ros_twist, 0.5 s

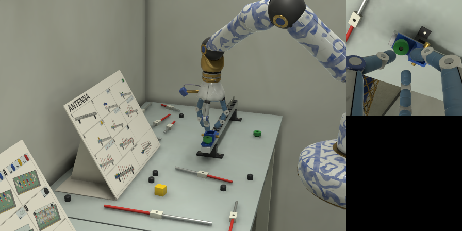R 524 -93 126, 0 0 -100, -6 -100 0, 31, tips 0 -23 145, 20 8 145, -20 15 146. Base. Camera 198 1488 713, 26 -91 -33, -96 -28 2

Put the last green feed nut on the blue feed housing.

twist: {linear: {x: -0.107, y: -0.244, z: -0.003}, angular: {x: 0.00, y: -0.01, z: 1.51}}
gripper: {position: 0.035}
thumb: {thumb_x: 0.000, thumb_y: -0.003, thumb_z: 0.002}
index: {index_x: 0.000, index_y: 0.005, index_z: 0.002}
middle: {middle_x: -0.005, middle_y: -0.004, middle_z: 0.000}
cmd_vel: {linear: {x: 0.000, y: 0.000}, angular: {z: 0.000}}
